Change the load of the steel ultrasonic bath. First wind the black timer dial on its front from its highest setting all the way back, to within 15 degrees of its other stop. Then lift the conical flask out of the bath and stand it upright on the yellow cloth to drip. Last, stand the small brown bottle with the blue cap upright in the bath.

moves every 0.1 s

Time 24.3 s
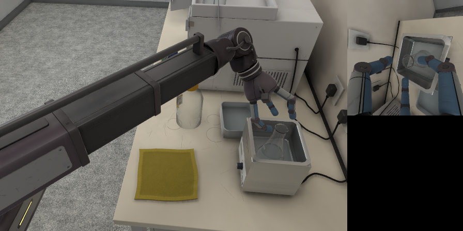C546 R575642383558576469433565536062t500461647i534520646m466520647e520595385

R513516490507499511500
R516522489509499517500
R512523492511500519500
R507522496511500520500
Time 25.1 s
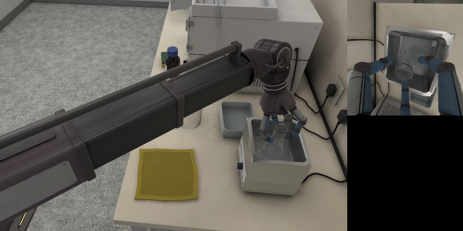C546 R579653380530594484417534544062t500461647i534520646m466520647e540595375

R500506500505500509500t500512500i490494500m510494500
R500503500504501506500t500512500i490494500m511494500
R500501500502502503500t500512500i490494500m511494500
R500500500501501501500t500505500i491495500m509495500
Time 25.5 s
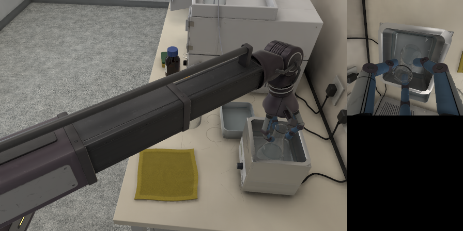C546 R578655380521597489414523546036t500475647i523514647m477513647e545595373

R500500499500499500500t500500499i496498500m505497500
Rt500504498i496498498m504497498
Rt500512495i488493494m512493493
R500500500t500519492i481489489m520490488
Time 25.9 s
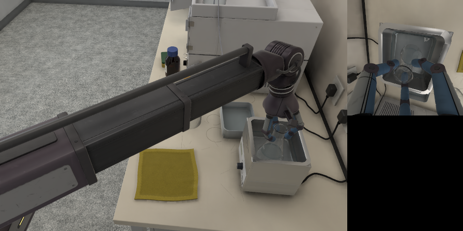C546 R578655380520597490414523546032t500476646i521512647m479511647e545595373

Rt500519492i479488488m522488487
Rt500517492i479487488m521488488
hold
R500498500
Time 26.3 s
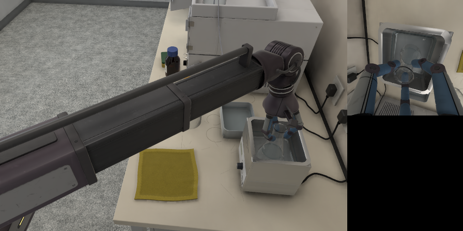C546 R578655380521597490414523546029t500479646i520512646m481511646e545595373

R500493500e501493500
R500485500e501485500
R500475500e500478501
R500467499e499472501
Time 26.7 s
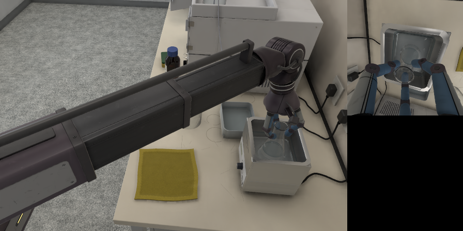C546 R578653380521597490414523546029t500479646i520512646m481511646e545592373

R500462499e498469502
R500462499e498469501
R500462500e499469501
R500462500e499469501
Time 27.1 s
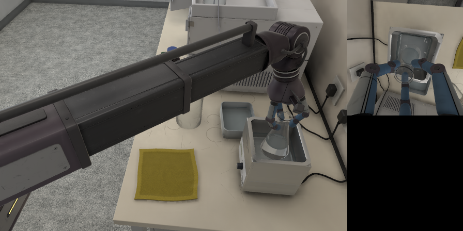C546 R578641380522597489414524545029t500479646i520512646m481511646e544582373

R500462500e500469501
R500463500e500469501
R499465500e501469500
R499470500e503470500
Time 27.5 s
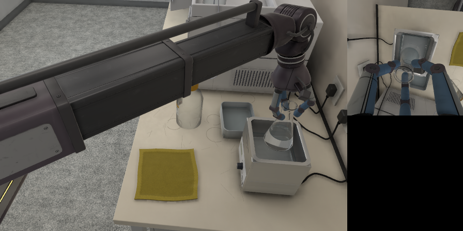C546 R578631380522597489414524545029t500479646i520512646m481511646e544572373

R499479500
hold
hold
hold
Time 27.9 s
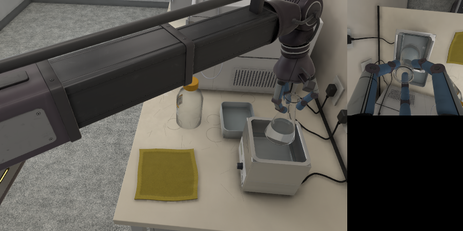C546 R578626380521597490414523545029t500479646i520512646m481511646e544566373

hold
hold
hold
hold
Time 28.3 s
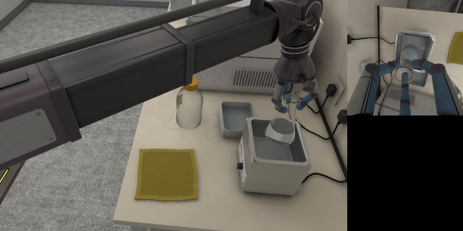C546 R578626380521597490414523546029t500479646i520512646m481511646e544566373

hold
R493500499
R484500499
R471500499
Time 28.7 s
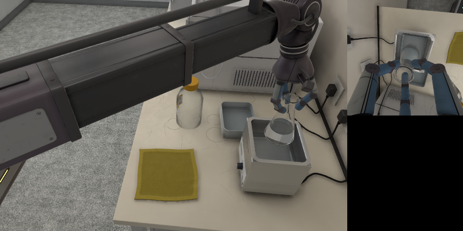C546 R577626380521597490414523546029t500479646i520512646m481511646e543566373

R459499499
R446500499500500501500t500516493i480486488m521489488
R436500499
R430500498
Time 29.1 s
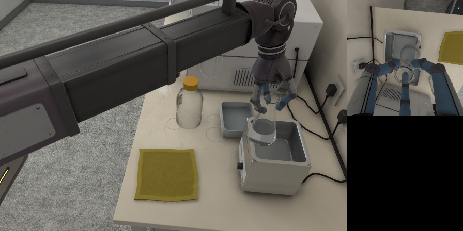C546 R565626380520597490414523545029t500479646i521512646m481511646e529566372

R427500499
R426500498501500501500
R426500499
R426500498
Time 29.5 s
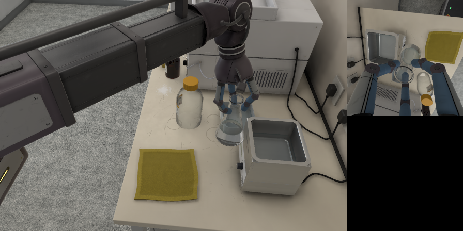C546 R542626379520598490414522546029t500479646i521512646m481512646e508566369

R426500499500500502500
R426500499
R428500498
R434500498
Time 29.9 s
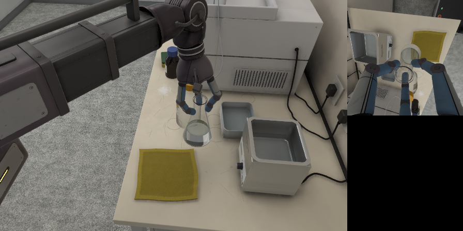C546 R516627379518598490413521546029t500479646i521512646m481512646e487566367

R442500498501500501500
R455500499
R466500499
R480500500
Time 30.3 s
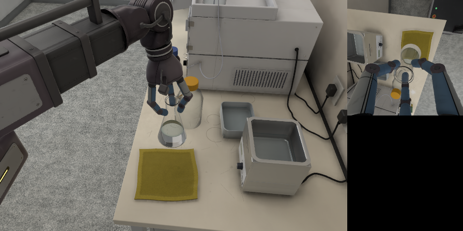C546 R500627378518598491413520546029t500479646i521512646m481512646e472566365

R489500500
hold
hold
hold
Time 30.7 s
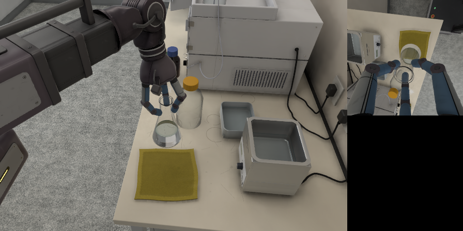C546 R497627378518598491413520546029t500479646i521512646m481512646e470566365

hold
hold
hold
hold
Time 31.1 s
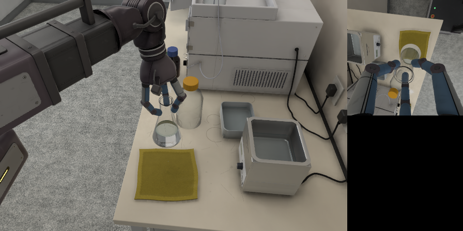C546 R497627378518598491413520546029t500479646i521512646m481512646e470566365

hold
hold
R500500499
R500503499i479487488m520488489e500504500
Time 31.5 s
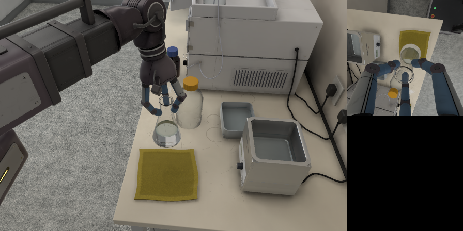C546 R497627378518598491413520546029t500479646i521512646m481512646e470566365

R500509499e500510500
R500516500e500517501
R500524500e501523501
R500531500e502527500
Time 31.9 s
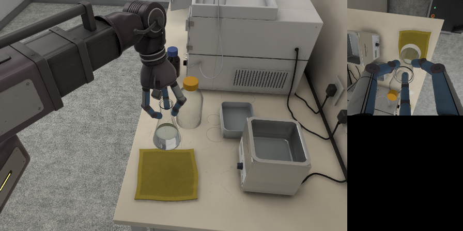C546 R497631378518598491413520546029t500479646i521512646m481511646e470570364

R500536500e502530500
R500537500e502531500
R500537500e502531500
R500536500e501531500
